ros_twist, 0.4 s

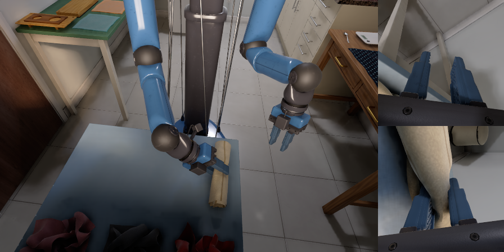R 473 110 146, 0 77 -64, 0 64 77, 23. L 378 287 197, 26 0 -97, 68 71 18, 30. Base. Camera 794 29 727, -65 -6 -76, -12 99 3

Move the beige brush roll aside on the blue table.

right_twist: {linear: {x: 0.000, y: 0.005, z: 0.006}, angular: {x: 0.00, y: 0.00, z: 0.00}}
right_gripper: {position: 0.036}
left_twist: {linear: {x: 0.000, y: 0.000, z: 0.000}, angular: {x: 0.00, y: 0.00, z: 0.00}}
left_gripper: {position: 0.030}
cmd_vel: {linear: {x: 0.000, y: 0.000}, angular: {z: 0.000}}
